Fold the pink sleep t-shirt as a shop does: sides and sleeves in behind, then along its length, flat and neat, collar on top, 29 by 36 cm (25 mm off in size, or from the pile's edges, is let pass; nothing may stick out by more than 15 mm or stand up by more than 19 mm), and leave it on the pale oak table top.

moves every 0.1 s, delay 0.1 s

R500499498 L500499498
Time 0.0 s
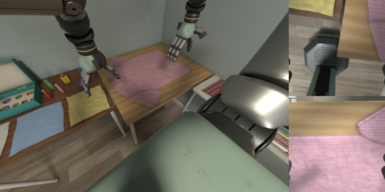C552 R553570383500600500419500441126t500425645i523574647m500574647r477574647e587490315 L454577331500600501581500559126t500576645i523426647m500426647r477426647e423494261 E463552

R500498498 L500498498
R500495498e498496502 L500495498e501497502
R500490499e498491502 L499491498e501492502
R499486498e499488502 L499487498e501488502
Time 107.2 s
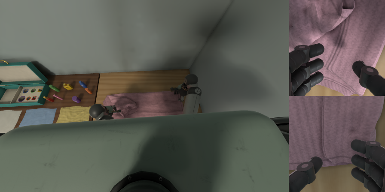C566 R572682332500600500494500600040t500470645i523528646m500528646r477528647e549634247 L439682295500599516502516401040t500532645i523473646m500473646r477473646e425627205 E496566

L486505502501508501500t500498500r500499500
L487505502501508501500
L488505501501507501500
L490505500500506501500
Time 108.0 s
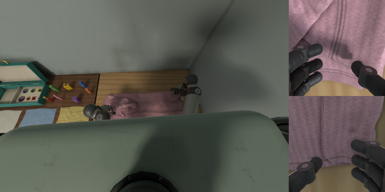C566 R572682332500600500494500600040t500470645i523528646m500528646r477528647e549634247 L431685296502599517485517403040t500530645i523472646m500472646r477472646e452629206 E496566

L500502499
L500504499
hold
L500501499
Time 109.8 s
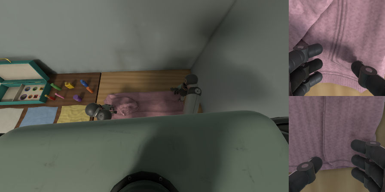C566 R572682332500600500494500600040t500470645i523528646m500528646r477528647e549634247 L433687300503598517483518403040t500530645i523472646m500472646r477472646e453630208 E496566

L511500514500503500500 B491505513
L512500517500503500500 B490505515
L515500520500503500500 B488505517
L516499521500504500500 B487506518
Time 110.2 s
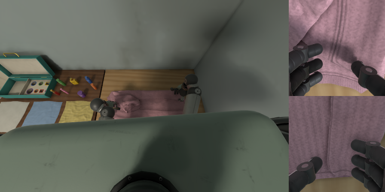C566 R572682332500600500494500600040t500470645i523528646m500528646r477528647e550634247 L438687306503599517479517404040t500530645i523472646m500472646r477472646e446631214 E496566

L518498520500504499500 B487506518
L519499521501504499500 B486507519
L519499522501504499500 B485507520
L520499521500504500500 B485507520
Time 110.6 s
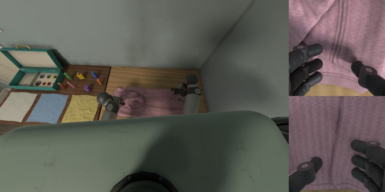C566 R572682332500600500494500600040t500470645i523528646m500528646r477528647e550634247 L446687316505599517474517405040t500530645i523472646m500472646r477472646e441634223 E496566

L519499521500504500500 B485506520
L520499520500504500500 B486506520
L520499519500504499500 B487506519
L518499518501504500500 B487506518
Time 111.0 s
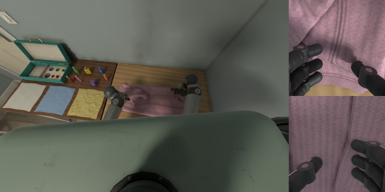C566 R572682332500600500494500600040t500470645i523528646m500528646r477528647e549634247 L456687327506599516467517407040t500530645i523472646m500472646r477472646e441635234 E496566

L517499516501504500500 B488506516
L516499514500503500500 B489505515
L514499512500502499500 B490504513
L512499511500502499500 B492504511
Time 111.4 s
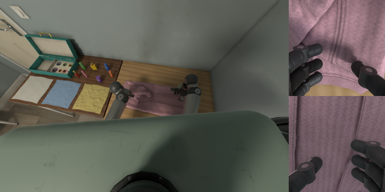C566 R572682332501600500494500600040t500470645i523528646m500528646r477528647e550634247 L463687333506599516463517409040t500530645i523472646m500472646r477472646e445635241 E496566

L511499509500502500500 B493504510
L507499506500502500500 B495502508
L505499504 B496501505
hold
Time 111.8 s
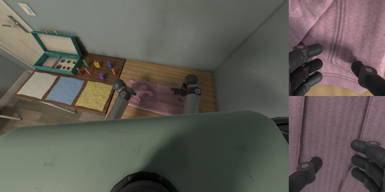C566 R572682332501600500494500600040t500470645i523528646m500528646r477528647e550634247 L466687336507599515461517410040t500530645i523472646m500472646r477472646e447634244 E496566

hold
hold
hold
hold
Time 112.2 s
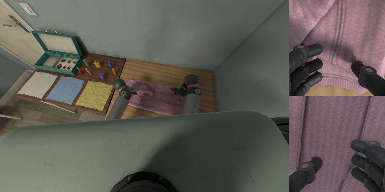C566 R572682332500600500494500600040t500470645i523528646m500528646r477528647e549634247 L467687337507599515461517410040t500530645i523472646m500472646r477472646e447634244 E496566

L500499499
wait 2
L499502499
L497504499
L496506498500499500500
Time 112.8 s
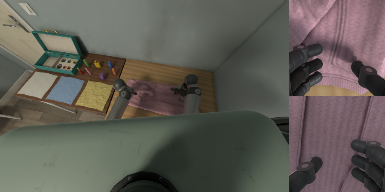C566 R572682332500600500494500600040t500470645i523528646m500528646r477528647e549634247 L466688336507599515461517410040t500530645i523472646m500472646r477472646e448634244 E496566

L495507498
L496507498
L497505498
L497502497
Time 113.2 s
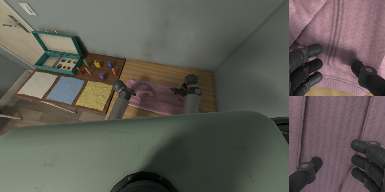C566 R572682332500600500494500600040t500470645i523528646m500528646r477528647e549634247 L465690336507599515462517409040t500530645i523472646m500472646r477472646e450634243 E496566

L497500495
L497500494
L497499494
L497499494
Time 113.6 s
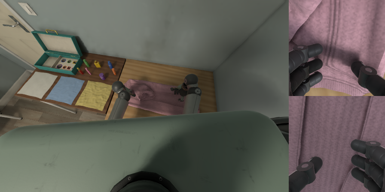C566 R572682332500600500494500600040t500470645i523528646m500528646r477528647e549634247 L464691335507599515461517409039t500529645i523472646m500472646r477472646e450634241 E496566

L498500494
L498500494
L497499494
L498499496
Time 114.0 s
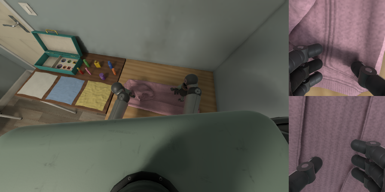C566 R572682332500600500494500600040t500470645i523528646m500528646r477528647e549634247 L463691332507599515461517409039t500529645i523472646m500472646r477472646e450635239 E496566

hold
Lt500501500
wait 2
L499499497t500501501
L498499494
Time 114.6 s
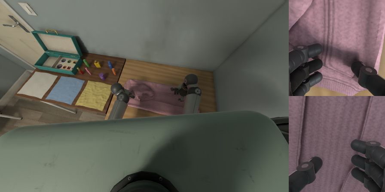C566 R572682332500600500494500600040t500470645i523528646m500528646r477528647e549634247 L462691332507599515461517409040t500529645i523472646m500472646r477472646e449635238 E496566

L497500493t500501501
L497500494
L497499494
L497499494t500501500
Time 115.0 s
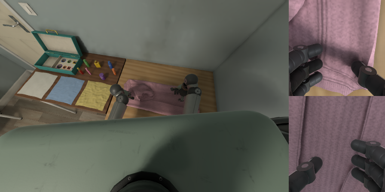C566 R572682332500600500494500600040t500470645i523528646m500528646r477528647e549634247 L461691329507599516461517409040t500530645i523472646m500472646r477472646e449635236 E496566

L497500494
L497500494
L498499494
L498499494
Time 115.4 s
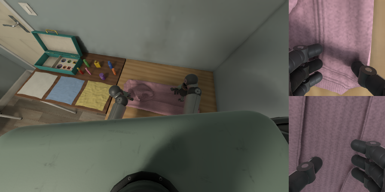C566 R572682332500600500494500600040t500470645i523528646m500528646r477528647e549634247 L460691327507599515462517409040t500530645i523472646m500472646r477472646e448635233 E496566

L498497496
L499494498
L500492499
L499491499t500500499
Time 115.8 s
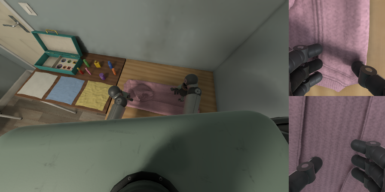C566 R572682332500600500494500600040t500470645i523528646m500528646r477528647e549634247 L460689326507599516462517409040t500530645i523472646m500472646r477472646e445635232 E496566

L499492498
L500493498
hold
hold
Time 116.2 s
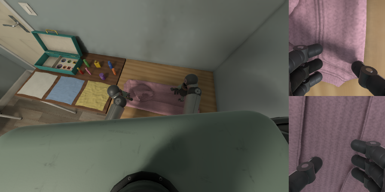C566 R572682332500600500494500600040t500470645i523528646m500528646r477528647e549634247 L460687325507599516462517409040t500530644i523472646m500472646r477472646e442635233 E496566

hold
L500499500
Le500500495
hold
Le502499491
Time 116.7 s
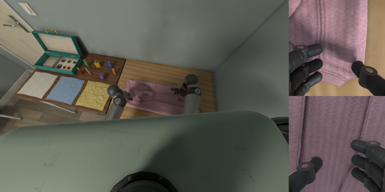C566 R572682332500600500494500600040t500470645i523528646m500528646r477528647e549634247 L460686325507599515461517409040t500530644i523472646m500472646r477472646e441635231 E496566

L499499499501499500500
Le504499491
hold
Le505499494
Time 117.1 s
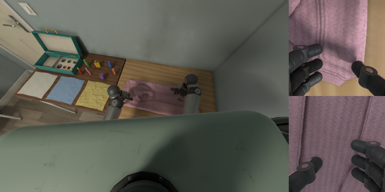C566 R572682332500600500494500600040t500470645i523528646m500528646r477528647e549634247 L460686326507598516462517409040t500530644i523472646m500472646r477472646e442635229 E496566

hold
Le505499497
hold
Le506500500
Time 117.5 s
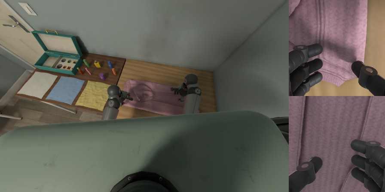C566 R572682332500600500494500600040t500470645i523528646m500528646r477528647e549634247 L460687326507598516462517409040t500530644i523472646m500472646r477472646e443634227 E496566

hold
Re505501497
Re510501494
Re512501494
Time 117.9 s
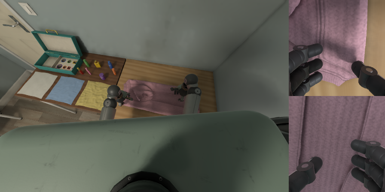C566 R572682332500600500495500600040t500470645i523528646m500528646r477528647e551635245 L460686326507598516462517409040t500530644i523472646m500472646r477472646e445634226 E496566

Re512501495
Re512501496
R499499500t500498500i500502500m500502500r500502500e512500497 L499499500t500502500i500498500m500497500r500497500
R495499500i500503500r500503500e509500498 L499497503499497500500t500503500i500497500
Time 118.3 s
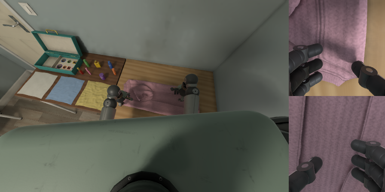C566 R572682332500600500494500600040t500470645i523528646m500528646r477528647e555635244 L460686326507598516462517409040t500530644i523472646m500472646r477472646e445634226 E496566

R490498501500499500500t500498500e505500500 L498496507499494501500
R487498502 L497495509499493501500
R486497503500498500500 L496494510498492500500
R486497503 L497494511498491500500
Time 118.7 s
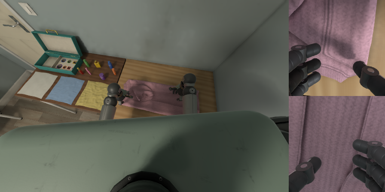C566 R568682333501600500494500600044t500469645i523530647m500530646r477530647e558635243 L459685328505599515469516406045t500532644i523469646m500470646r477470646e443635230 E496566

R485498503500499500500 L498494512498490501500
R484498503500498500500 L498494511498490501500
R483497503 L497494512498490500500
R482497503500498501500 L497494513498489500500
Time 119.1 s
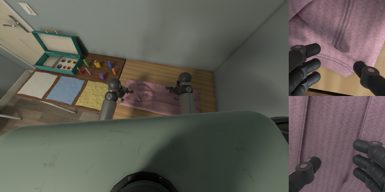C566 R561681335501600500490500600044t500468645i523531647m500530646r477531647e558635245 L458682334502599512485512402045t500533644i523469646m500469646r477469646e442635239 E496566

R482498503 L498494513498488500500e502499519
R481498503501498500500 L498494514498487500500
R481498503501498500500 L499495514498487500500
R480498504500498500500 L500496515499487500500
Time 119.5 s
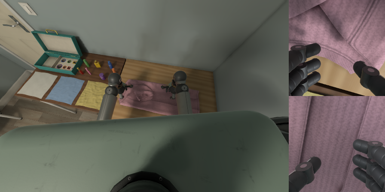C566 R554680336500600500488500599044t500468645i523531647m500530646r477531647e557635246 L457680340500600509501509400045t500533644i523469646m500469646r477469646e442634246 E496566

R479498504500498500500 L500497514499486500500
R479498504500498500500 L501498515498485500500
R478499504500498501500 L502499515498485499500
R478499503500498501500 L503499515499485499500
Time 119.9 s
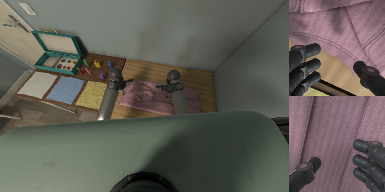C566 R545680339501600500485500599044t500468645i523531647m500530646r477531647e557635249 L457679346498600506522507403045t500533644i523469646m500469646r477469646e442633254 E496566

R478499503500498500500 L503499515499484500500
R478499503500498500500 L503499516499484500500
R478499504500498500500 L503499516499484499500
R478500504500498500500 L503499515499485499500
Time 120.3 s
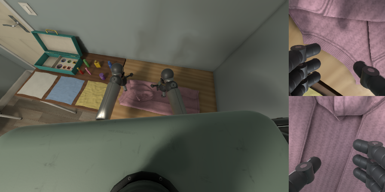C566 R535680340500600500482500598044t500468645i523531647m500530646r477531647e556634253 L458679354498600504545504411045t500533644i523469646m500469646r477469646e443631263 E496566

R479500503 L502499514499485500500
R479500502500498501500 L503500514500484500500
R479500503 L504500514500484499500
R479500503501498500500 L504499513500485499500
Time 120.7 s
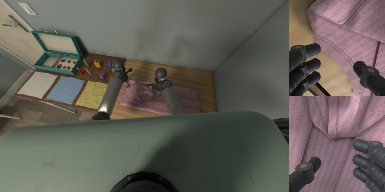C566 R526680342500600499479501598044t500468645i523531647m500530646r477531647e553634256 L459680360498600502565503424045t500533644i523469646m500469646r477469646e445628271 E496566

R480500503501498500500 L504499513500485499500
R481500503500498500500 L505500513499485499500
R481501502 L505500513499485500500
R482501502500499500500 L504500512500486500500
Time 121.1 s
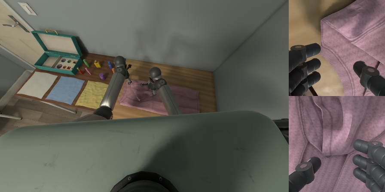C566 R516680344501600500476500597044t500468645i523531647m500530646r477531647e550633261 L462680367499600500583500444045t500533644i523469646m500469646r477469646e448623280 E496566

R483501502500498501500 L505499510500487499500
R483501501 L505499509500487499500
R484500502501499500500 L505500509501488500500
R486501502501499500500 L505500509501489500500
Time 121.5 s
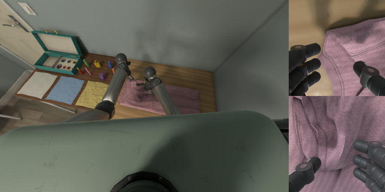C566 R508681345500600500474500597044t500468645i523531647m500530646r477531647e548632264 L464680372500600500592500462045t500533644i523469646m500469646r477469646e452620284 E496566

R487501501500498500500 L505499509500489500500
R488501501 L505500508500489500500
R488500501 L505500507500490500500
R493500500
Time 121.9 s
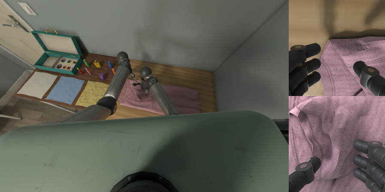C566 R503682346500600500473500596044t500468645i523531647m500530646r477531647e546631266 L466681376500600500597500476045t500533644i523469646m500469646r477469646e454617288 E496566

hold
hold
hold
hold
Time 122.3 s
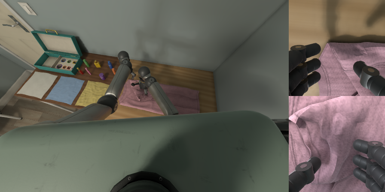C566 R501682347500600500473500596044t500468645i523531647m500530646r477531647e545631267 L466681377500600500598500480045t500533644i523469646m500469646r477469646e455616289 E496566

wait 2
R500500500
hold
L500499499
R501499499
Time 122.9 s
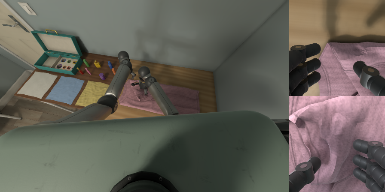C566 R501682347500600500473500596044t500468645i523531647m500530646r477531647e545630267 L466681377500600500598500480045t500533644i523469646m500469646r477469646e455616289 E496566

hold
R501501499
R500503498
R500505498501500500500
R500506498
R501507498501500501500
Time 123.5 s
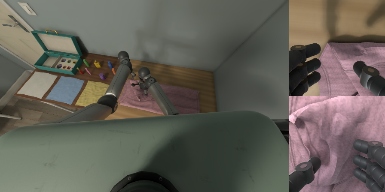C566 R501684347500600500473500596044t500468645i523531647m500530646r477531647e545631267 L466681377500600500598500480045t500533644i523469646m500469646r477469646e455616289 E496566

R501508498
R501509498502500500500
R500508498
R500507498
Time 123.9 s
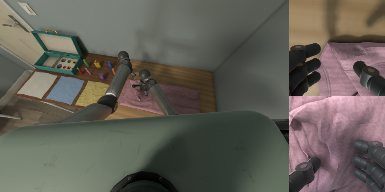C566 R501688346500600502473498596044t500468645i523531647m500530646r477531647e547631265 L466681377500600500598500480045t500533644i523469646m500469646r477469646e455616289 E496566

R501505498501499501500
R501503499
R500501499
hold
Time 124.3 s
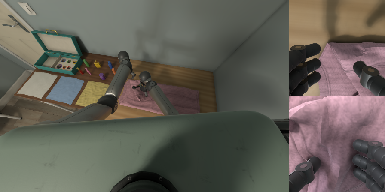C566 R502690346499600503472497596044t500468645i523531647m500530646r477531647e547632264 L466681377500600500598500480045t500533644i523469646m500469646r477469646e455616289 E496566

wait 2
R501499498t500496500i500503500m500504500r500503500
R501499497t500493500i500507500m500507500r500507500
R501500496t500490500i500510500m500510500r500510500
R501500496t500488500i500511500m500512500r500511500
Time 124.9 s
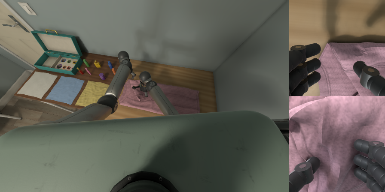C566 R502690345499600503472496596051t500465645i523534647m500534646r477534647e547632264 L466681377500600500598500480045t500533644i523469646m500469646r477469646e455616289 E496566

R501499496t500489500i500509500m500510500r500510500
R501499496i500506500
R501499496
R501499497
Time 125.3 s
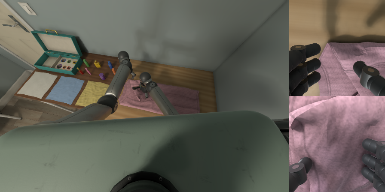C566 R502690344499600503472497596071t500455645i523544647m500544646r477544647e548632263 L466681377500600500598500480045t500533644i523469646m500469646r477469646e455616289 E496566

R501499497
R501500496
R501500496
R501499497
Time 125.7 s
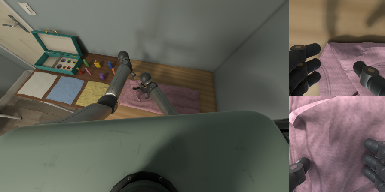C566 R502690343499600503472497596074t500453645i523545647m500545646r477546647e549632262 L466681377500600500598500480045t500533644i523469646m500469646r477469646e455616289 E496566

hold
hold
R500496499
R500492499
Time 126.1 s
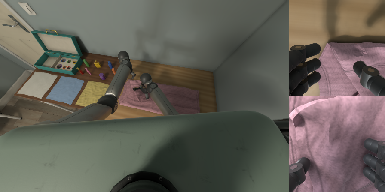C566 R503690342499600503472497596074t500453645i523545647m500545646r477546647e549632261 L466681377500600500598500480045t500533644i523469646m500469646r477469646e455616289 E496566

R500489499
R500488499
R500487499
R500488499
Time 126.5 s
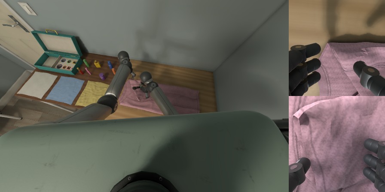C566 R503686342499600503472496596074t500453645i523545647m500545646r477546647e549633261 L466681377500600500598500480045t500533644i523469646m500469646r477469646e455616289 E496566

R500489499
R499491499
R500495499
hold
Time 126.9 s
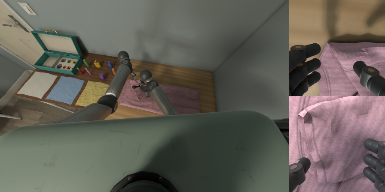C566 R503682342499600503472496596074t500453645i523545647m500545646r477546647e548632261 L466681377500600500598500480045t500533644i523469646m500469646r477469646e455616289 E496566

hold
hold
L493493500501499500500
L486488500502499500500
L482485500503500499500
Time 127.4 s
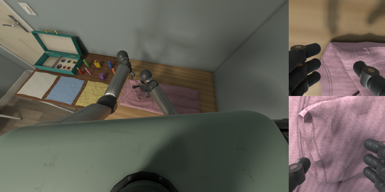C566 R503682342499600503472497596074t500453645i523545647m500545646r477546647e548632261 L464679377500600501598500481045t500533644i523469646m500469646r477469646e454616289 E496566

L480484499504501499500
L477484499504500500500
L476484499504500500500
L474484498504500499500
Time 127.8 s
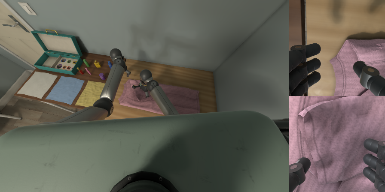C566 R503682342499600503472497596074t500453645i523545647m500545646r477546647e548632261 L454671378501600507598500480045t500533644i523469646m500469646r477469646e447620285 E496566

L473485497504500499500
L471486497504500499500
L470487496504500499500
L470488495504500500500
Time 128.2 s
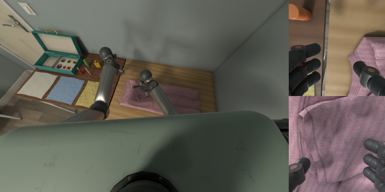C566 R503682342499600503472497596074t500453645i523545647m500545646r477546647e548632261 L443666377503599513598500480045t500533644i523469646m500469646r477469646e443622282 E496566

L470489494504500500500
L471490492504500499500
L472491492503500499500
L474493492503500500500
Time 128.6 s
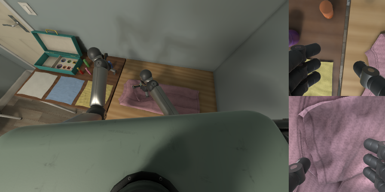C566 R503682342499600503472497596074t500453645i523545647m500545646r477546647e549632261 L429662375505598519598499480045t500533644i523469646m500469646r477469646e439624278 E496566

L475493492503500500500
L478495492503500500500
L482497493502500500500
L490497495
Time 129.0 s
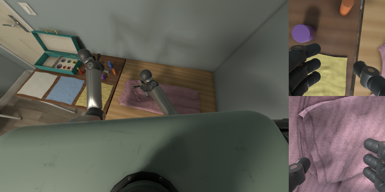C566 R503682342499600503472497596074t500453645i523545647m500545646r477546647e549632262 L419660372505597523598500480045t500533644i523469646m500469646r477469646e437626275 E496566

L497498498
hold
hold
hold
hold
